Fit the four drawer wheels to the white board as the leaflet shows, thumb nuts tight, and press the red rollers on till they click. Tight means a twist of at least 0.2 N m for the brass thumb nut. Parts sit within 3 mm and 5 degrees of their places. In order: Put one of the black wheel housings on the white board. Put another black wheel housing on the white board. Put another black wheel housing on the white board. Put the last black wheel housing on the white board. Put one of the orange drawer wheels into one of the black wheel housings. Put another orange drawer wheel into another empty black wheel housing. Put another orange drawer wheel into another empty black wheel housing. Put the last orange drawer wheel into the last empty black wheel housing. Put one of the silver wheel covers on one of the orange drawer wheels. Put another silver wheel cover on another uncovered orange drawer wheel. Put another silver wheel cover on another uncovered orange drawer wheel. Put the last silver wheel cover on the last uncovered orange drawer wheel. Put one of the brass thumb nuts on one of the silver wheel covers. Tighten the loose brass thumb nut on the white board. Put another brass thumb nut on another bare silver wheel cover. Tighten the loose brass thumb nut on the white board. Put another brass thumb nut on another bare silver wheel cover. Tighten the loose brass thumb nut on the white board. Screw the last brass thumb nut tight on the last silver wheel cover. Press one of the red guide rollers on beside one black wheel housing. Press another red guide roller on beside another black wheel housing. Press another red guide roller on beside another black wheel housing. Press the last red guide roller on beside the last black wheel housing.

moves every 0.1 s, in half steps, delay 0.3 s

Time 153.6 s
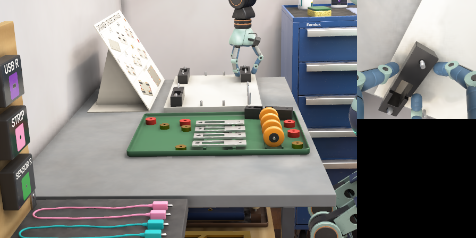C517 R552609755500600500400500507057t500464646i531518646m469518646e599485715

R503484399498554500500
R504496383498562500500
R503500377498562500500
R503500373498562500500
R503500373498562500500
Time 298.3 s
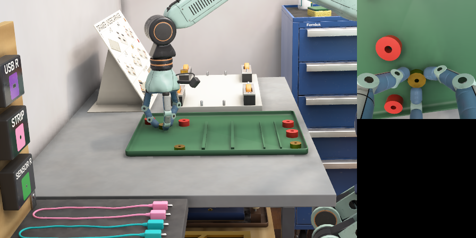C517 R486618632500600500429500429025t500480647i518510647m481510646e563519651

hold
Rt500510496i488493494
Rt500509496
hold
hold
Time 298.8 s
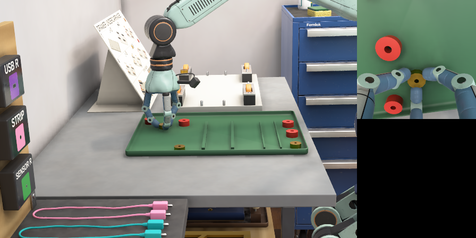C517 R486618632500600500429500429021t500482646i516509646m483510646e563519651

R501488514500488500500
R503476532500474500500
R506462558500454500500
R510452579502438500500
R512448597502424500500
R513448605502416500500
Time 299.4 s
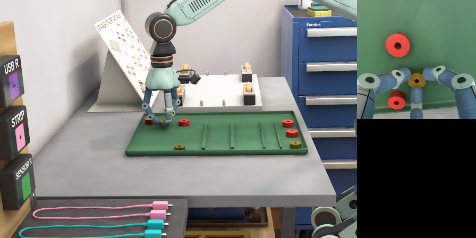C517 R487616635500600500436500423021t500482646i516509646m483510646e564517652

R514450609502412500500i487494494m511492494
R514454609502414500500
R514470609502414500500
R514484611502412500500
R513496607502412500500
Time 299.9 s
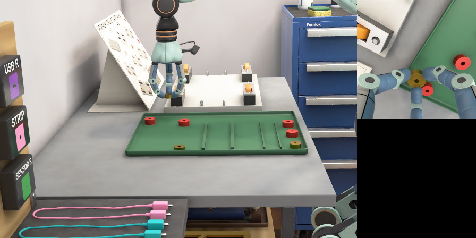C517 R490602661500600500502500400021t500482646i516509646m483510646e570505665

R513498601502418500500
R511500585502432500500
R509500563502448500500
R506500536502470500500
R502500516502486500500
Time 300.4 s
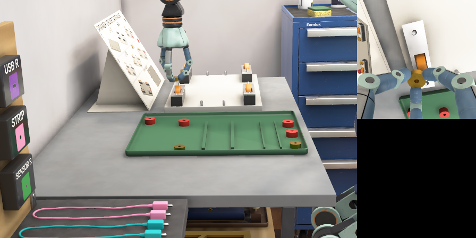C517 R494598690500600500573500431021t500482646i516510646m483509646e573502677

hold
hold
R500500500
hold
Ri489493494m512493494
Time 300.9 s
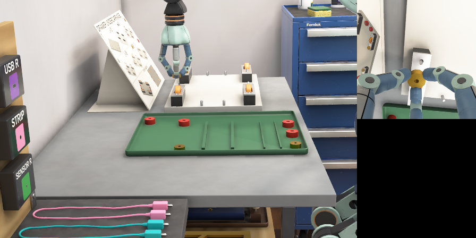C517 R495598699500600500588500453021t500482646i516510646m483509646e574503681

R502502502
R503506506
R503508508
R505510508
R505508506
R505508506
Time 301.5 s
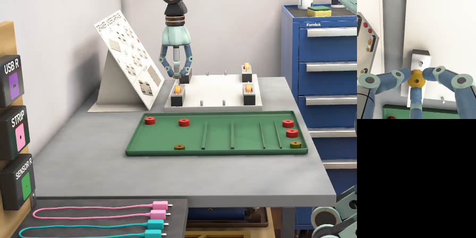C517 R495599700500600500588500453021t500482646i516509646m483509646e574503681

R503508508
R503508508
R503508506
R502510502
R500512500
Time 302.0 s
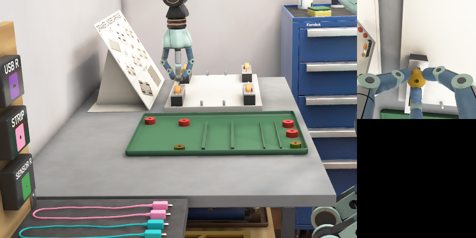C517 R497601702500600500588500453021t500482646i516509646m483509646e574503682

R500512500
R500510500
R500508500
R500506500
hold
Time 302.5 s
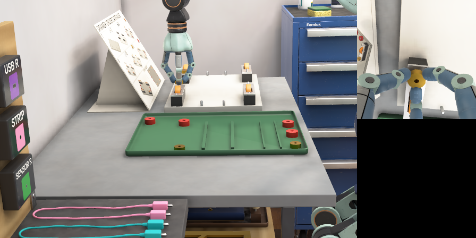C517 R497604702500600500588500453021t500482646i516509646m483509646e573504683

hold
R500500500500530500500
R500500500500562500500
R502502500500588500500
R502502500498608500500
R502500500498616500500
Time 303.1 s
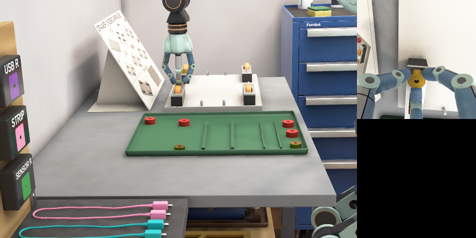C517 R497605702500600500584500445021t500482646i516509646m483509646e573504683

R502502500498618500500
R502502498500618500500
R502500498500616500500
R502502498498618500500
R502502498498618500500
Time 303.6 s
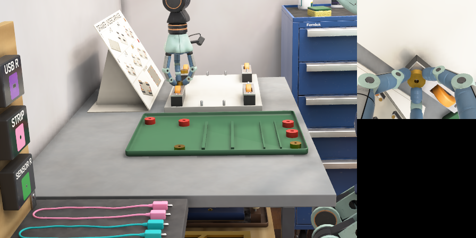C517 R497605702500600500501500400021t500482646i516509646m483509646e573504683

R502500498498618500500
R500502498498618500500
R500502498498618500500
R500500498498618500500
R500502498498618500500
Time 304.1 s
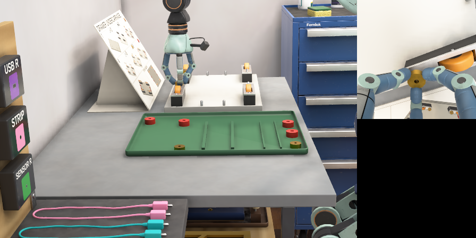C517 R497605702500600500411500454021t500482646i516509646m483509646e573504682

R500502498498618500500
R500500498498618500500
R498502498498618500500
R498502498498620500500
R498500498498618500500
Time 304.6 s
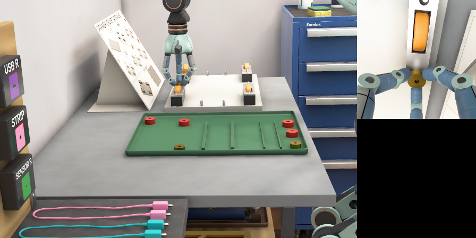C517 R497605702500600500419500559021t500482646i516509646m483510646e573504682

R498502498500618500500i488494495m512491493
R498502500500618502500
R498502500498618502500
R498502500498618500500
R498502500498618500500
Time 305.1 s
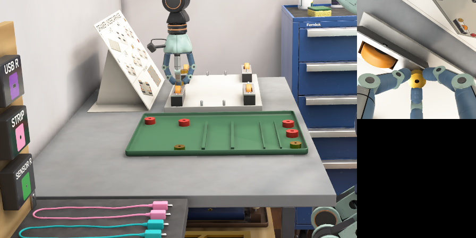C517 R497605702500600500516500599021t500482646i516509646m483510646e573505682

R500502500500616500500t500507497i491496496m509493496
R500502500500598500500t500502499i497498499m503498499
R500502500500572500500t500499500i501501500m499501500
R500500500500514500500t500497500i502502500m497501500
R502500498500456500500i502502500
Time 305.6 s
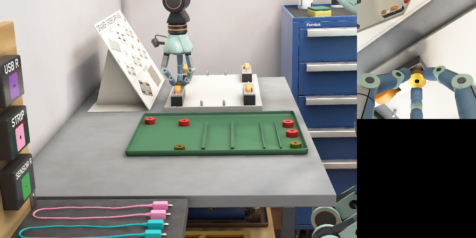C517 R497605702500600500595500530021t500482646i517509646m484510645e573504682

R502500498500412500500
R500500500500390500500m501500500
R500500502500382500500m501500500
R500500500502382500500t500499500m500500501
R500498500502380500500t500498501i501500500
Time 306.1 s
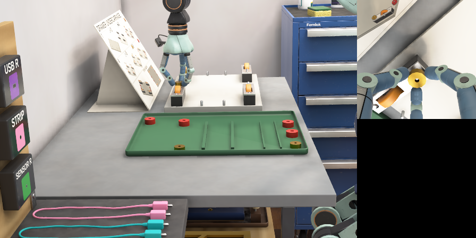C517 R497605702500600500594500535028t500479646i519511646m481511646e573504682

R500498500502380500500m498501501
R500500500500382500500
R500500500500380500500t500499500
R500500500502380500500i500501500
R500500500502380500500
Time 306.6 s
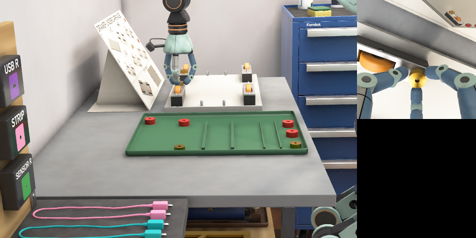C517 R497605702500600500511500599029t500478647i520511646m481511647e573504682

R500500500502382500500
R500500500502382500500
R500500500502382500500
R500500500502380498500
R500500500502382498500
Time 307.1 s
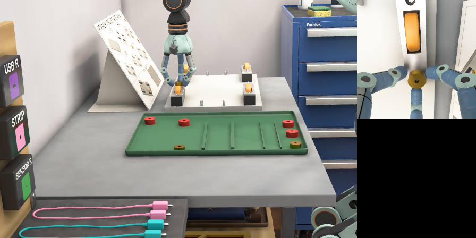C517 R497605702500600500415500553031t500477647i520512647m480512647e573504682

R498500500500382500500
R500500500500382500500
R500500500502380500500
R500500500502380500500
R500500500502380500500
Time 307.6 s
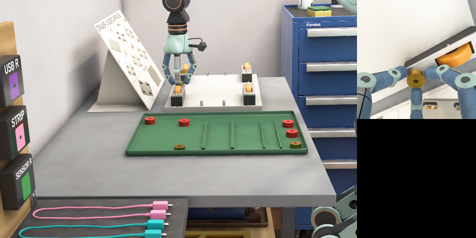C517 R497605702500600500415500448031t500477647i520512647m480512647e573504682

R500500500500380500500
R500500500500380500500
R500500500502382500500
R500500500502386500500
R500500500502400500500
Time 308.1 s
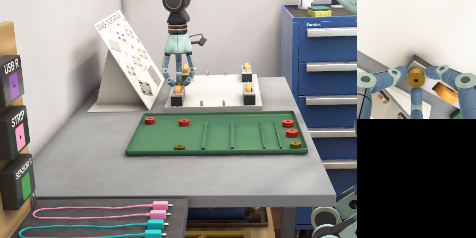C517 R497605702500600500511500401031t500477647i520512647m480512647e573504683

R500502500500422500500
R500504500500456500500
R500506500
R500506500
hold
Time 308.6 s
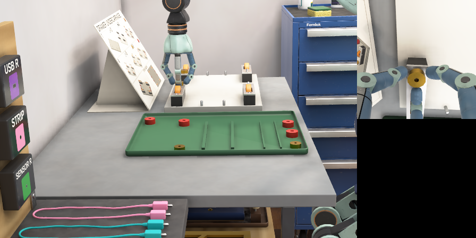C517 R497605702500600500588500452031t500477647i520512647m480512647e573504682

hold
R500498500i501500500
R500494502m499500500
hold
R500500500t500505500i496498500m504497500
Rm504498500
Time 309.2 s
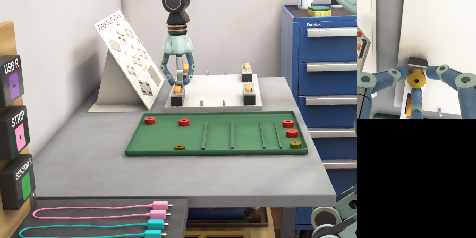C517 R497606702500600500591500457031t500477647i520512646m480512647e573505683

Rt500505500i496498500m504498500
Rt500501500
Rt500504498i496497498m504498498
R502500500t500507497i492495496m509495496
R502500500500504500500t500508496i491494495m510494495
R500500500500530500500t500509496i490494495
R500500500500560500500t500508497i491495496
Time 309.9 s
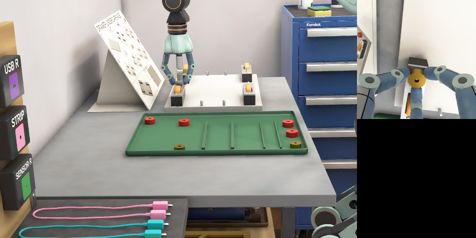C517 R497605702500600500590500457024t500480647i518510647m483510647e573504683

R500498500500588500500i491496496
R502498500498608500500
R502500500498618500500
R500500500498620500500t500510496i489495495m510493495
R500500500500620500500t500511495i488494494m512493494
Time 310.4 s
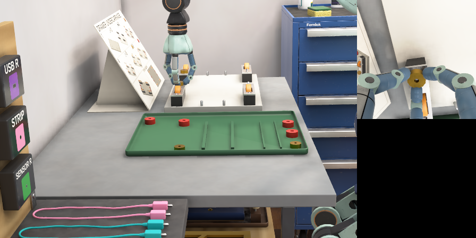C517 R497605702500600500566500425022t500481646i517509646m484509646e573504682

R502500500500620500500m512492494
R502500500498618500500i487493494
R500498500498620500500m512492493
R500498498498618500500i488493494
R500500498498620500500
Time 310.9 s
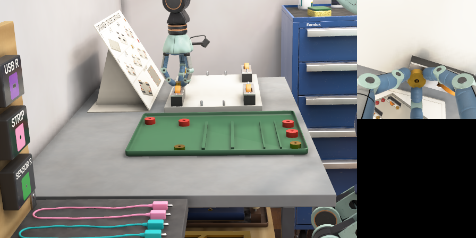C517 R497606702500600501462500407021t500482646i516509646m484509646e573504682

R500500500498622500500
R500500500498620500500
R500500498500618500500
R500500498500618500500
R500500500498620500500
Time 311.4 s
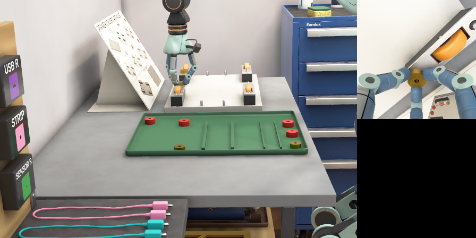C517 R497606702500600500400500494021t500482646i516509646m484509646e573504683

R500500500498620502500
R500500500500618500500
R500498500500620500500
R500500500498618500500
R500500500498620502500
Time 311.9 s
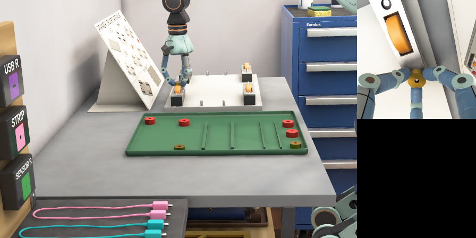C517 R497606702500600500451500587021t500482646i516509646m484509646e573504683

R500500500500620500500
R500500500500620500500i487494494m511491494
R500500500500620500500
R500498500498618500500t500508497i490495496m508493496
R500500500498600500500t500503499i497498499m503498499
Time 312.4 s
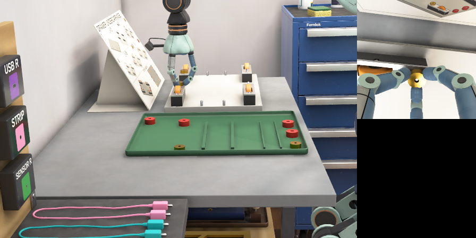C517 R497606702500600500557500582021t500482646i517509646m484509646e573504683

R500500500500572500500t500499500i501500500m499501500
R500498500500514500500t500497500i503501500m498502500
R500498500500456500500i503502500m498502500
R500498500502414500500
R500500500502390500500t500499500i500501500
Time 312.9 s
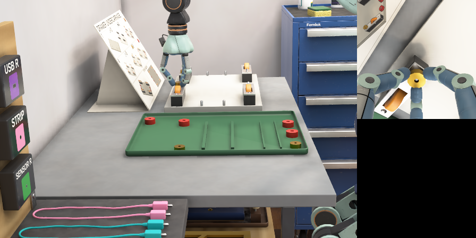C517 R497606702500600500600500502023t500481647i517510646m483510646e573504683

R500500500502382500500t500498500i500501500m499500500
R500500500500380500500m498500500
R500500500500380500500
R500500502502382500500i501500500
R500500500502382500500
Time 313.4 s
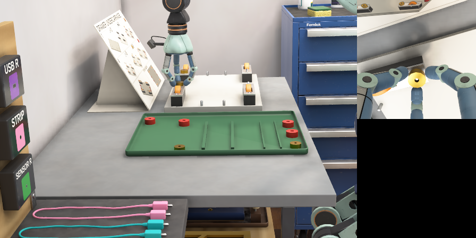C517 R497605702500600500571500571029t500478647i520512646m481511646e573504682

R500500500500380500500
R500500500500380500500
R500500500502382500500
R500500500502380500500
R500500500502380500500
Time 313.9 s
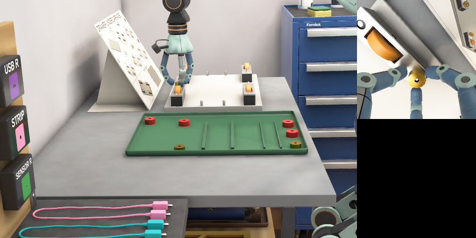C517 R497605702500600500467500594031t500477647i521512646m480511646e573504683

R500500500502382500500
R500500500502382498500
R500500500502382498500
R500500500500380500500
R500500500500382500500
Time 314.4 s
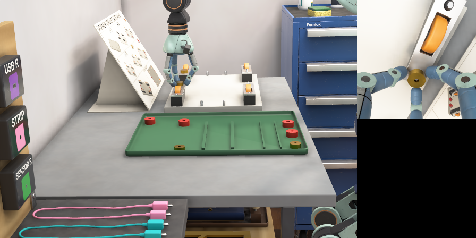C517 R497605702499600500401499511031t500477647i521512646m480511646e573504682

R500500500502382500500
R500500500502380500500
R500500500502382500500
R500500500502380500500
R500500500500380500500
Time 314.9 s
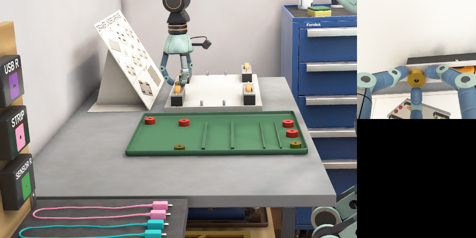C517 R497605702500600500446500416031t500477647i521512646m480511646e573504683

R500500500500380500500
R500500500502386500500t500505500i496498500m504498500
R500500500502400500500
R500500500502422500500t500505500i496498500m504498500
R500500500500456500500t500501499i499499499m501500499
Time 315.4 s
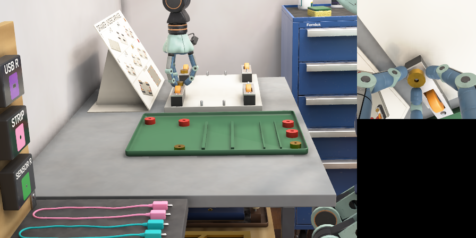C517 R497605702500600500552500414031t500477647i521512646m480511646e573504683

Rt500505498i494497497m506497497
Rt500509495i489493494m511494494
Rt500507497i492495496m509495496
R500500500500506500500
R500500500500530500500
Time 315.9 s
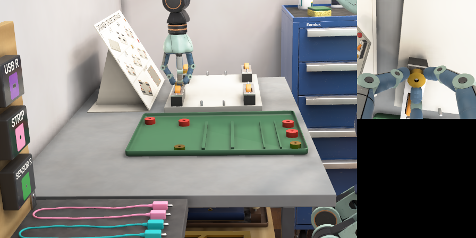C517 R497605702500600500590500457024t500480647i517510646m483510646e573504683

R500500500500560500500
R500500500500590500500
R500500500500610500500
R500500500498618500500t500507497i491495496m508494496
R500500500498618500500t500509496i489494495m510493495
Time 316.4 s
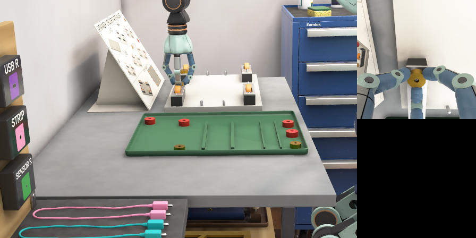C517 R497606702500600500578500438022t500481646i517509646m484510646e573504683

R500500500500620500500t500510496i488494494m511493494
R500500500500620500500
R500500500498620500500
R500500500498620500500m510492494
R500500500500618500500
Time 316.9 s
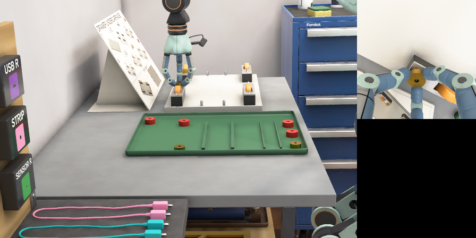C517 R497606702500600500483500401021t500482646i517509646m484510646e573505682

R500498500500618500500
R500498500498620502500
R500500500498620502500
R500500500498622500500
R500498500498620500500
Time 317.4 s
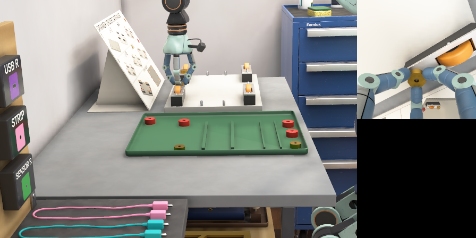C517 R497606702501600501404501472021t500482646i517509646m484509645e572505682

R500498500500620500500
R500500500500618500500
R500500500500618500500
R500498500498620502500
R500498500498618502500
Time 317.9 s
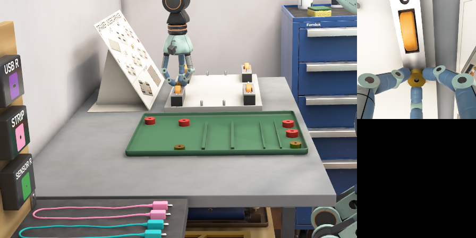C517 R497606702500600500433500575021t500482646i517509646m484509645e573505683

R500498500500620500500
R500498500500620500500
R500498500500620500500
R500498500498620500500
R500498500498616500500t500507497i491496496m507494496
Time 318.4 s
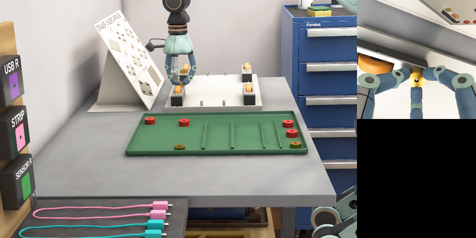C517 R497606702500600500537500593021t500481646i517509646m484509645e573505683

R500498500500598500500t500502499i497499499m503498499
R500498500500574500500t500499500i501501500m499501500
R500498500500514500500t500497500i503501500m498501500
R500498502502454500500
R500498500502414500500
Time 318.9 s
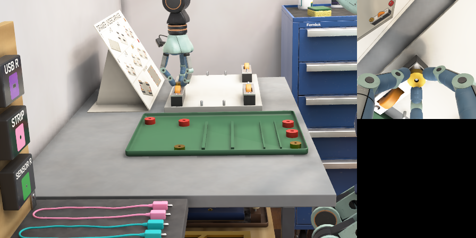C517 R497606702500600500599500513022t500481646i517509646m484509646e573505683

R500498500500392500500i500501500
R500500500500382500500
R500500500502382500500t500499500i500501500m499501500
R500500500502382500500
R500500500500382500500t500499500
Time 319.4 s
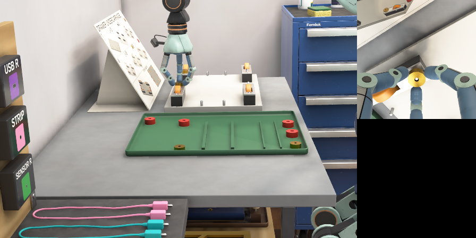C517 R497605702500600500585500553027t500478646i519510646m481510646e573504683

R500500500500380500500t500499500i501500500
R500500500502380500500i501501501m499501501
R500500500502382500500
R500500500502380498500
R500500500500380498500
